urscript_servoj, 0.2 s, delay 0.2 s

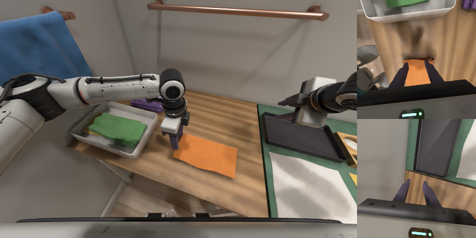R joints 91 83 -89 129 56 -77 -20, 476 -401 941, 57 -22 -79, -74 27 -61, 44. L joints 83 17 -88 100 85 -88 -23, 399 3 847, -3 -6 -100, 96 -28 -1, 56. Torso joints 315. Base. Head 0 50. Camera 147 0 1279, 64 0 -77, 0 -100 0
servoj([1.5847, 1.4542, -1.5600, 2.2573, 0.9723, -1.3458, -0.3455]) # right
rq_move(167) # right
servoj([1.4513, 0.2964, -1.5444, 1.7499, 1.4909, -1.5312, -0.4034]) # left
rq_move(144) # left
set_torso([0.315])
set_base([0.000, 0.000, 0.0000])
set_head([0.0013, 0.8719])

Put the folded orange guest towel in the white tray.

servoj([1.5836, 1.4545, -1.5593, 2.2580, 0.9724, -1.3439, -0.3465]) # right
servoj([1.4498, 0.2047, -1.5427, 1.6810, 1.4856, -1.5326, -0.4565]) # left
set_base([0.000, 0.000, 0.0760])
